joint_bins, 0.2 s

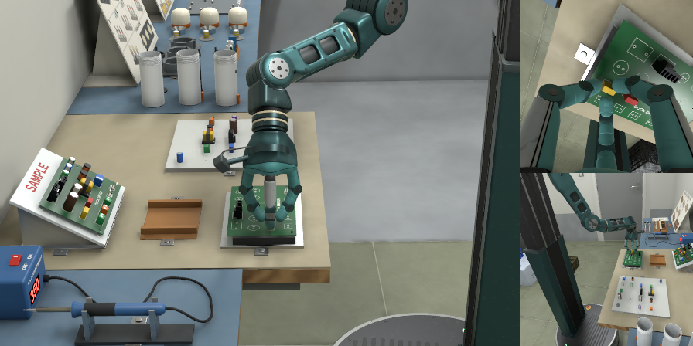R joints -48 16 66 35 -58 118, 324 358 37, 1 1 -100, 14 -99 -1, 17, tips 0 -16 152, 15 9 152, -15 8 152. Torso joints 832. Base. Camera 115 1656 749, 15 -89 -43, -99 -16 -2

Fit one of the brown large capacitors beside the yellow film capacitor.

136 119 149 127 112 129 31 128 127 128 128 128 128 128 128 128 128 128 128 128
